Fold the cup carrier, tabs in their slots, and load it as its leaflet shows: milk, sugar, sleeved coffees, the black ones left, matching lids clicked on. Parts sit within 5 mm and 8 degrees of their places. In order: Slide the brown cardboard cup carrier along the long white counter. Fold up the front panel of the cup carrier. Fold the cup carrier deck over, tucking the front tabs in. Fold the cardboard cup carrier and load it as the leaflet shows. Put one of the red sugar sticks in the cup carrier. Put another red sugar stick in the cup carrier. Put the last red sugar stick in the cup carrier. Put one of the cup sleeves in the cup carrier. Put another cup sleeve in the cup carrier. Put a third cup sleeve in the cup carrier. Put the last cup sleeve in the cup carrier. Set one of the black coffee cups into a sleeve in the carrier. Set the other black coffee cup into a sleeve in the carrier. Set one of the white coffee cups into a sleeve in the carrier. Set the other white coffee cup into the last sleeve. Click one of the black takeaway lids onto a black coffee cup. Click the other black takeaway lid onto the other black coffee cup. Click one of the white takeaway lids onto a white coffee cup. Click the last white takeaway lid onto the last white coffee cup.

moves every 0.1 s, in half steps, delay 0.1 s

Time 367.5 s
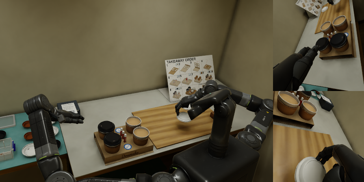C531 R586704533500600500403500525064t516508624i524587625m506586625r490541562l478540556e682667502 L438679451500600500447500415030t556396575i526357596m504347602r482355597l460377585e455668374

R397476474501502502500
R399480473
R395478474
R398478475e403470531
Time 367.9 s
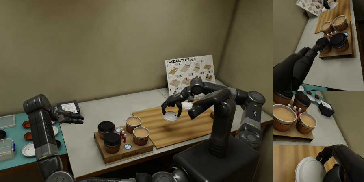C531 R565700528500600500403501526064t516508624i524587625m506586625r490541562l478540556e665662512 L438679451500600500448500415030t556396575i526357596m504347602r482355597l460377585e456668374

R398478475
R397476474501502502500
R399478473
R399480475
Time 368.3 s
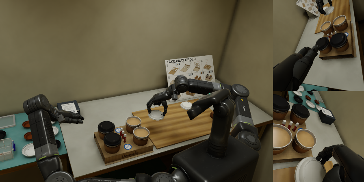C531 R543696523500600500403500526064t516508624i524587625m506586625r490541562l478540556e644657518 L438679451500600500447500415030t556396575i526357596m504347602r482355597l460377585e455668374

R400482477e395478498
R407488478501502502500
R420494480
R443506484
